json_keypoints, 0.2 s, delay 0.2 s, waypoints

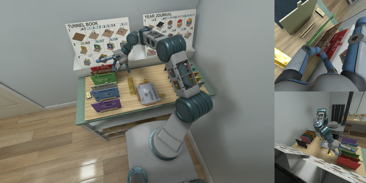R 598 221 143, -3 59 -81, 100 5 -1, 3, tips 0 -10 157, 124 0 138, 0 11 158, -124 0 138. Base. Head -10 58. Camera 8 151 738, 52 -9 -85, -17 -99 0
{"arm": {"points": [602.6, 150.4, 239.7, 587.2, 220.3, 142.7, 609.7, 221.4, 142.5], "thumb": [0.0, -10.4, 157.5], "index": [124.2, 0.0, 138.0], "middle": [0.0, 11.1, 157.7], "ring": [-123.8, 0.0, 138.3]}, "base": [0.0, 0.0, 0.000], "head": [-0.173, 1.013]}

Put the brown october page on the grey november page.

{"arm": {"points": [600.8, 139.7, 259.1, 586.8, 210.6, 162.7, 606.8, 211.4, 162.5], "thumb": [0.0, 6.9, 147.1], "index": [120.2, 0.0, 142.0], "middle": [0.0, -15.8, 140.6], "ring": [-119.8, 0.0, 142.3]}, "base": [0.2, 0.0, 0.000]}
